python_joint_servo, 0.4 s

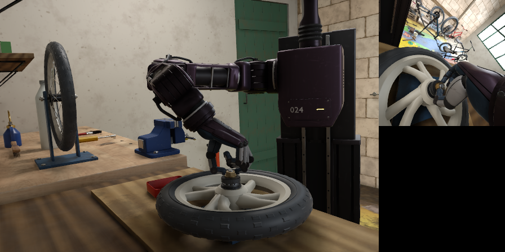R joints 95 36 -101 77 133 -74 -81, 502 -91 105, 0 0 -100, -41 91 0, 7, tips 14 25 90, 15 53 92, 5 37 62, -8 34 55, -18 33 50. Torso joints 637. Base. Camera 1036 119 278, -87 -48 -12, -48 88 -6
arm.servo_j([1.656, 0.624, -1.771, 1.342, 2.320, -1.296, -1.421])
arm.gripper.move(0.007)
arm.move_thumb(0.014, 0.025, 0.090)
arm.move_index(0.015, 0.053, 0.092)
arm.move_middle(0.005, 0.037, 0.062)
arm.move_ring(-0.008, 0.034, 0.055)
arm.move_little(-0.018, 0.033, 0.050)
torso.move(0.637)
base.move(0.000, 0.000, 0.000)

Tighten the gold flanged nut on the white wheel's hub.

arm.servo_j([1.732, 0.737, -1.867, 1.556, 2.237, -0.977, -1.008])
arm.gripper.move(0.000)
arm.move_thumb(0.015, 0.030, 0.087)
arm.move_index(0.016, 0.046, 0.088)
arm.move_middle(0.006, 0.037, 0.059)
arm.move_ring(-0.008, 0.034, 0.052)
arm.move_little(-0.017, 0.033, 0.048)
